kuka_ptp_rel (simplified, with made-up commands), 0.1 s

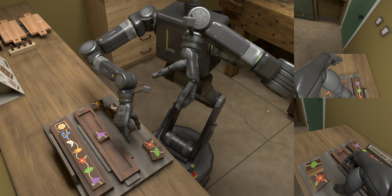R joints 71 25 -81 108 44 -66 79, 457 51 110, -8 34 -94, 98 22 -1, 43, tips 15 7 124, 15 87 126, 6 43 74, -10 40 66, -21 39 59. L joints 114 49 -71 119 -103 111 -14, 453 206 436, 68 -42 -60, -18 -89 42, 96, tips 15 12 123, 21 -106 124, 4 -106 125, -13 -107 122, -28 -104 102. Torso joints 325. Base. Camera 918 525 942, -55 -47 -69, -64 77 -2

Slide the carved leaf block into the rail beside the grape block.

R: PTP_REL {A1 0.60, A2 -1.79, A3 0.24, A4 0.26, A5 -1.37, A6 -3.39, A7 3.27}
R: GRIP(55.7)
L: PTP_REL {A1 -0.01, A2 0.05, A3 0.01, A4 0.01, A5 0.00, A6 -0.03, A7 -0.04}
